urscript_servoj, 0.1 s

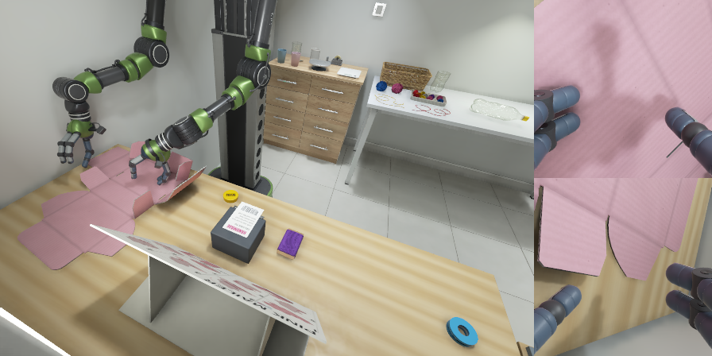R joints 7 14 72 4 -80 -30, 649 -231 81, 67 29 -68, 63 27 73, 65, tips 0 -42 146, 12 41 147, -12 41 147. L joints -16 6 69 67 -31 102, 569 -10 36, 30 -32 -90, 61 -66 43, 66, tips 0 42 146, 12 -41 146, -12 -41 146. Torso joints 706. Base. Camera 1028 607 619, -72 -26 -64, -39 92 7
servoj([0.1185, 0.2479, 1.2575, 0.0626, -1.4015, -0.5306]) # right
rq_move(123) # right
set_thumb([0.000, -0.042, 0.146]) # right
set_index([0.012, 0.041, 0.147]) # right
set_middle([-0.012, 0.041, 0.147]) # right
servoj([-0.2873, 0.1026, 1.2093, 1.1717, -0.5338, 1.7817]) # left
rq_move(122) # left
set_thumb([0.000, 0.042, 0.146]) # left
set_index([0.012, -0.041, 0.146]) # left
set_middle([-0.012, -0.041, 0.146]) # left
set_torso([0.706])
set_base([0.000, 0.000, 0.0000])

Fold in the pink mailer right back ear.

servoj([0.1379, 0.2669, 1.1359, 0.0600, -1.2978, -0.5086]) # right
rq_move(122) # right
set_thumb([0.000, -0.041, 0.146]) # right
servoj([-0.2838, 0.1052, 1.1507, 1.3093, -0.5240, 1.6343]) # left
rq_move(87) # left
set_index([0.012, -0.060, 0.146]) # left
set_middle([-0.012, -0.056, 0.148]) # left
set_torso([0.705])
set_base([0.000, 0.000, 0.0001])
